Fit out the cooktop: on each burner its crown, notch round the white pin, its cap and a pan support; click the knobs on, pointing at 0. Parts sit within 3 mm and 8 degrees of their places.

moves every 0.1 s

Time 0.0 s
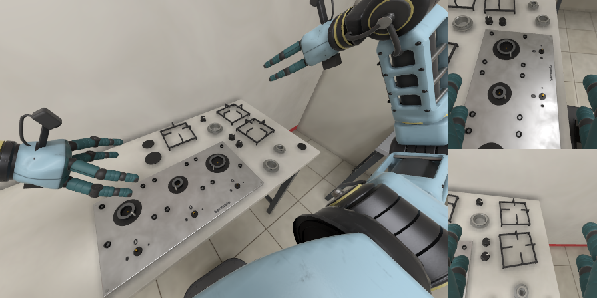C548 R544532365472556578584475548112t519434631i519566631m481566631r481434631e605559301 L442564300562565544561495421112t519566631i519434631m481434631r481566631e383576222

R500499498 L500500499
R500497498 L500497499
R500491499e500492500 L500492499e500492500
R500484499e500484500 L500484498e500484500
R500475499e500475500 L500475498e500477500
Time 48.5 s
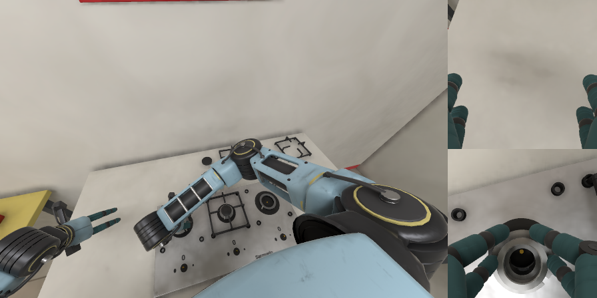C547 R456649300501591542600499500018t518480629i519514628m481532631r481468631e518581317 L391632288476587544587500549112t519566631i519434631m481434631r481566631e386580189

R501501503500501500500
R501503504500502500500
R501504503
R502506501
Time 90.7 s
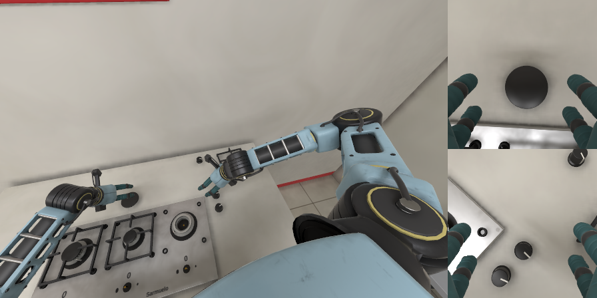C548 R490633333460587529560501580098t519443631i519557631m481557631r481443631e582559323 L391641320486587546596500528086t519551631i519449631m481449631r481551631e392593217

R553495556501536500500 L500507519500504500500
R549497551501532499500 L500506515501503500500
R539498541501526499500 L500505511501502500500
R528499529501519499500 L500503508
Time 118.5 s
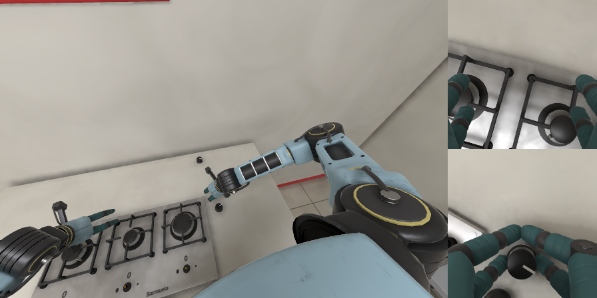C548 R487656332470591530572500570000t519492628i519506627m481519632r481479631e571572325 L391632287476587544588500548102t519559631i519441631m481441631r481559631e385579189

R493465474500484500500i500508503m500493498e504482504
R488463457500473500500t500500499i500501500m500487496r500512496
R485465445500465500500t500506498i500491497m500481493r500519494
R482471437500460500500t500508497i500488495m500479492r500521492
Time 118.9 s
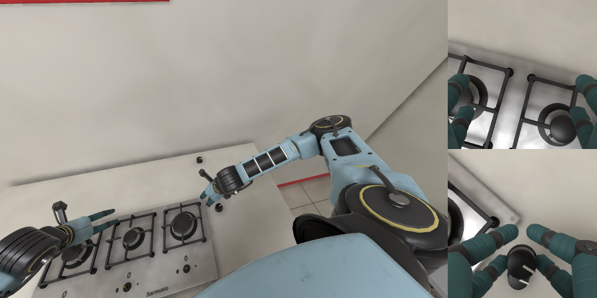C548 R483644320464590522551500586004t519490628i519510628m481519632r481479631e572566326 L391632288476587544588500548102t519559631i519441631m481441631r481559631e385579189

R481476434500458500500t500505498i500491496
R480484433500457500500i500495498
R480489433500457500500t500497502i500504502m500489497r500511497e464494511
R480496432499457500500t500494503i500509503m500493498r500506498
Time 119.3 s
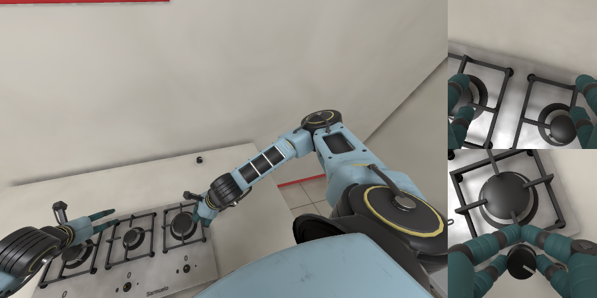C547 R476638298457590503504499600000t519492628i519506627m481519632r481479631e565565329 L391632288476587544588500548102t519559631i519441631m481441631r481559631e385579190

R480501432499457500500i500508503
R479508432499456500500t500500499i500501500m500487496r500512497
R480514433499457500500t500506497i500491496m500481493r500519494
R481521438499460500500t500507497i500489495m500479492r500521493
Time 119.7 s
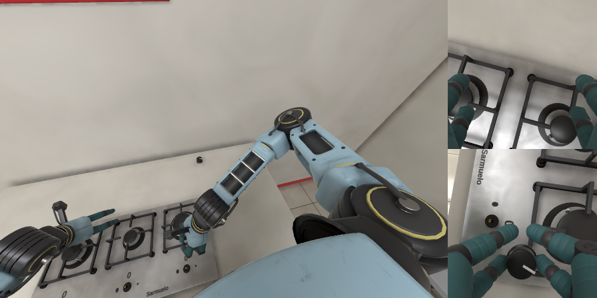C548 R470639278461591484461499592007t519489629i519512629m481519632r481478631e546565331 L391632288476587544588500548102t519559631i519441631m481441631r481559631e385579190

R484525446499466500500
R489526462499476500500
R494524477500486500500t500497502i500504502m500489496r500511497
R498517490t500494502i500508503m500493497r500506498
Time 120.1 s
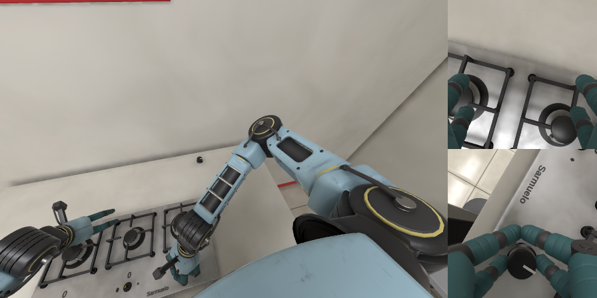C547 R465648260471591470429500571000t519492628i519506627m481519632r481479631e531570327 L391632288476587544588500548102t519559631i519441631m481441631r481559631e385579190

R500508496500498501500i500508503m500493498
Rt500500499i500501500m500487496r500512496
Rt500506498i500492497m500481494r500519494
Rt500507497i500489495m500479492r500521492
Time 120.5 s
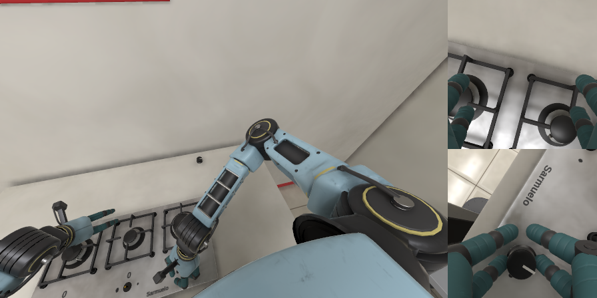C547 R464650259471591470428500569004t519490628i519510628m481519631r481478631e529571326 L391632288476587544588500548102t519559631i519441631m481441631r481559631e385579190

Rt500505498
R501500500i500496498m500480492r500520493
R501501500500499500500t500497502i500505502m500489496r500511497
R502502501500497500500t500494503i500509504m500493498r500507499
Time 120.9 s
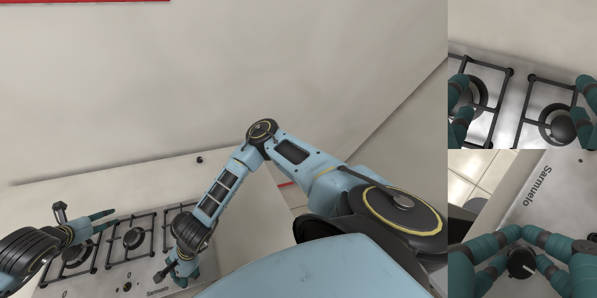C547 R464650259471591469428500569000t519491628i519508627m481519632r481478631e529571327 L391632288476587544588500548102t519559631i519441631m481441631r481559631e385579190

R502503501i500508503r500507498
R502504501500497500500t500500499i500499500m500487496r500513496
R501505500t500506497i500491496m500481493r500520493
R501506499t500507497i500489495m500480492r500521492
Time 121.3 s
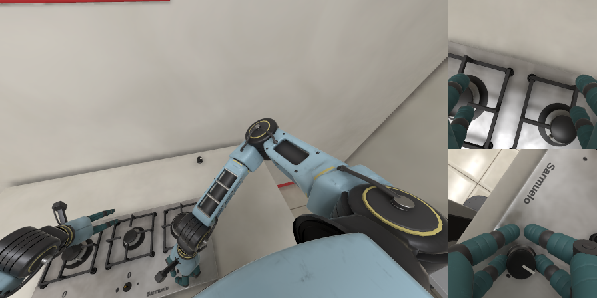C547 R465652260472591468426500567000t519492628i519507627m481519632r481479632e529571326 L391632288476587544588500548102t519559631i519441631m481441631r481559631e385579190

R501506499m500480492
R501506499i500496498
R501506500t500497501i500505502m500489496r500511496
R501506500t500494502i500508503m500493498r500507498
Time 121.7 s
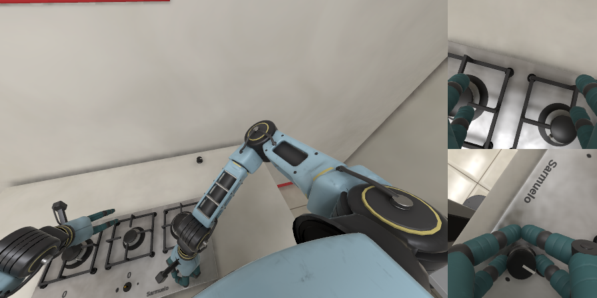C547 R464654259472591468425500567000t519491628i519508627m481519632r481478631e529572326 L391632288476587544588500548102t519559631i519441631m481441631r481559631e385579190

Ri500508503
R502502499t500500501i500499500m500487496r500513496
Rt500507497i500491496m500481492r500520493
Ri500489495m500480492r500521492
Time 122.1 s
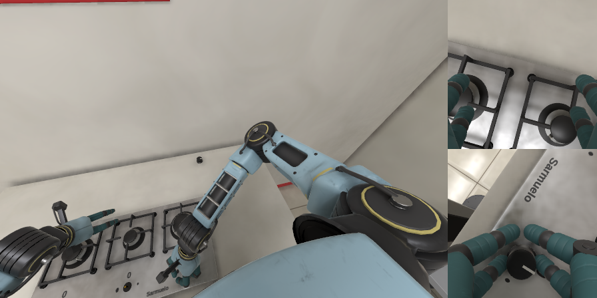C547 R464655259472591468425500567003t519490629i519509628m481519631r481478631e529573326 L391632288476587544588500548102t519559631i519441631m481441631r481559631e385579190

hold
Rt500502499i500496498r500520493
R501500500t500495502i500504502m500489496r500512496
R501499500t500481503i500519504m500505499r500496499
Rt500473504i500530505m500517500r500486500
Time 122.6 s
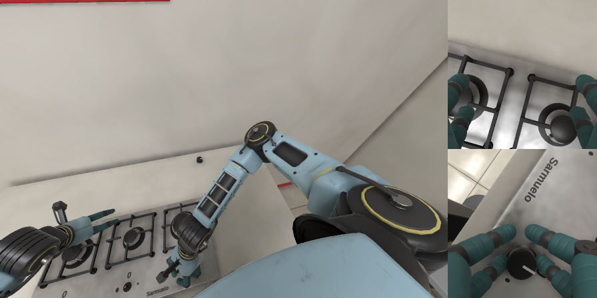C547 R465655259472591468425500567017t519482630i519515629m481521631r481477631e529573326 L391632288476587544588500548102t519559631i519441631m481441631r481559631e385579190

R501498500t500476502i500527503m500518500r500484500
R501493499m500515500
R501487500m500507500r500494500
R498482502m500502500
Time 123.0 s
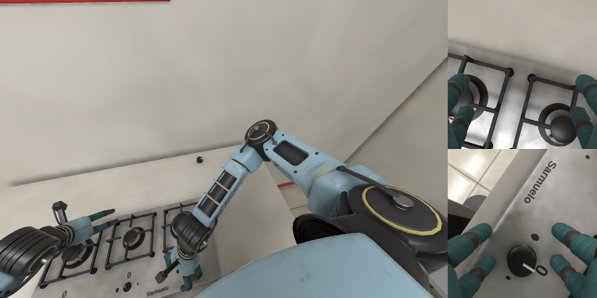C547 R465652260472591468425500567057t519463631i519536631m481537631r481463631e529572326 L391632288476587544588500548102t519559631i519441631m481441631r481559631e385579190

R495482505
R488487511
R484494515e493488501
R485502514
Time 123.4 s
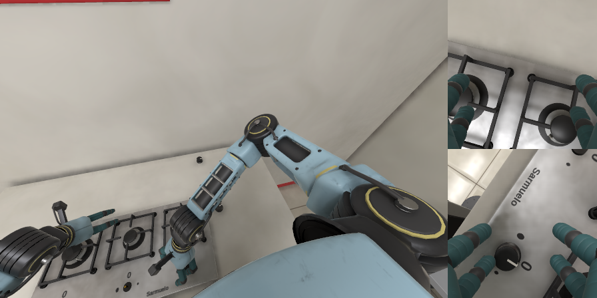C547 R460648263472591468425500567058t519463631i519537631m481537631r481463631e528568327 L391632288476587544588500548102t519559631i519441631m481441631r481559631e385579190

R489507510
R495511505
R499511502
R501509500
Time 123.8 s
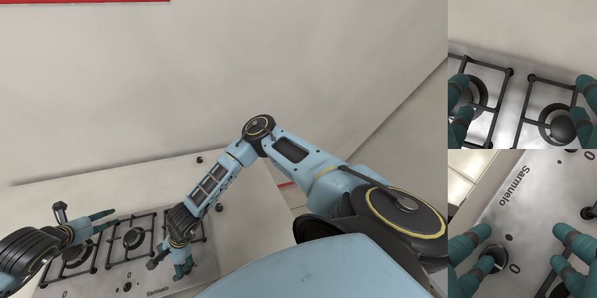C547 R458651265473591468425501567058t519463631i519537631m481537631r481462630e526568327 L391632288476587544588500548102t519559631i519441631m481441631r481559631e385579190

hold
hold
hold
Rr500500502
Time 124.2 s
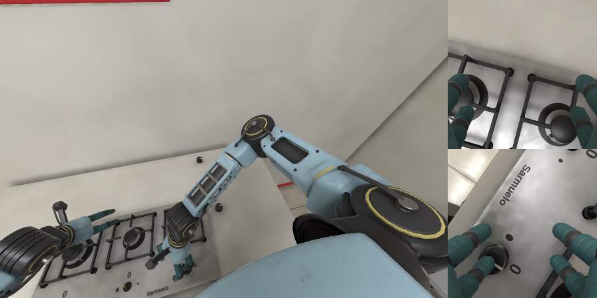C547 R458651265474591467425502567058t519463631i519537631m481537631r481463630e526568326 L391632288476587544588500548102t519559631i519441631m481441631r481559631e385579190

R502504500 L502499500t500494500i500506500m500506500r500495500
R502495500r500501503 L508499502500502500500t500488500i500512500m500512500r500489500
R502484501 L517499504500505500500t500488500i500512500m500512500r500489500
R503472507501504503500 L529498507500509500500t500488500i500512500m500512500r500490500
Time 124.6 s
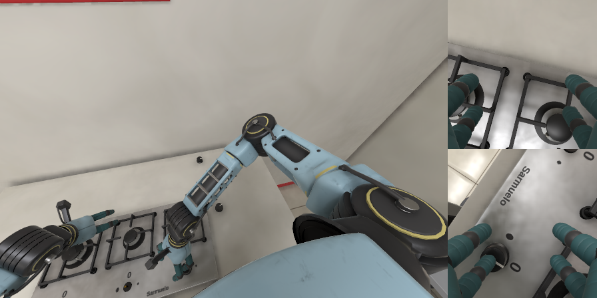C547 R458648266473591468426501567058t519463631i519537631m481537631r481463632e527567327 L394632288477587544589500545079t519547631i519452631m481451631r481550632e386580190

R506463516500509502500r500499500 L539497510500512500500t500488500i500512500m500512500r500489500
R513466533500520501500r500500499 L550497513500515500500t500488500i500512500m500512500r500489500
R519472549500529501500 L556499515500517500500t500488500i500512500m500512500r500489500
R525479563500537501500r500500499 L561500516500518500500t500495500i500511500m500511500r500489500
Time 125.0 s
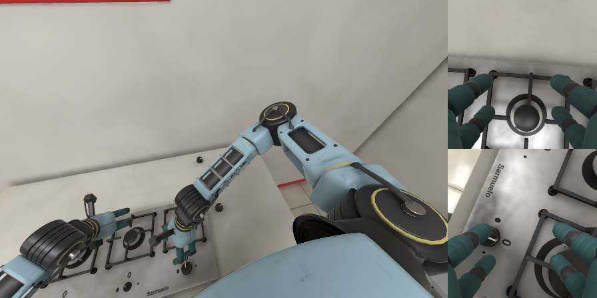C547 R462637278464590476444500583058t519463631i519537631m481537631r481463632e537561331 L410632293485587548596500529051t519533631i519465631m481465631r481538632e388586196

R529483570499540502500 L562500516500519500500t500495500i500505500m500505500r500490500
R534487571499541502500 L563501516500519500500i500504500m500505500r500495500
R539490570500540501500e568492491 L562503516500520500500t500499500m500502500
R543492568500539501500e565492485 L562504516500520500500t500495499i500508498m500508498r500493498
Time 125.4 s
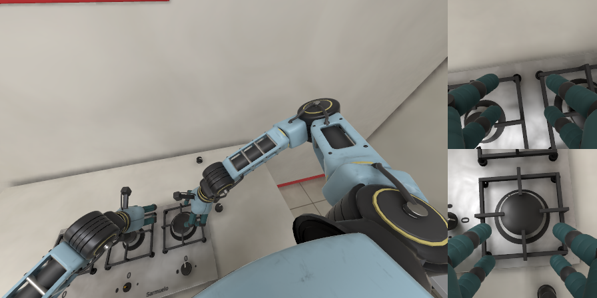C548 R473633302455589494488500599058t519463631i519537631m481537631r481463631e562558331 L431632299496587549600501507044t519530631i519470631m481470631r481531632e392595206

R545493566501539501500 L561505516500519500500t500499500i500501500m500501500r500498500
R548494564501538501500 L562506516500519499500r500499500
R551495563501538501500 L561506516500519499500
R555496560501538501500 L561507516500519499500
